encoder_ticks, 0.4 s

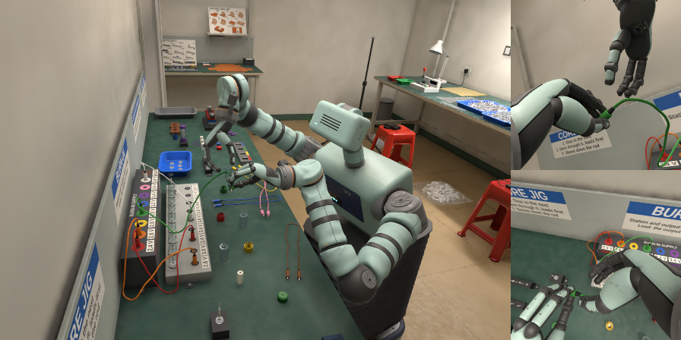R joints 141 48 -70 67 138 -108 137, 621 -6 355, -9 69 -72, 78 -40 -48, 30, tips 13 18 104, 20 60 105, 5 61 105. L joints 92 41 -29 124 42 -103 107, 617 39 320, 76 -41 -51, -61 -17 -77, 6, tips 13 -30 105, 20 -49 106, 5 -49 105. Torso joints 71. Base. Camera 980 717 747, -48 -76 -45, -86 51 5
3648,2598,1254,2813,3622,817,3609,30,13,18,104,20,60,105,5,61,105,3091,2518,1717,3456,2523,872,3265,6,13,-30,105,20,-49,106,5,-49,105,71,0,0,2048

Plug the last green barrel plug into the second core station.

3648,2597,1248,2831,3608,829,3626,30,13,18,104,20,61,105,5,61,105,3092,2518,1717,3455,2523,873,3264,0,16,-47,99,18,-39,102,5,-44,102,71,0,0,2048
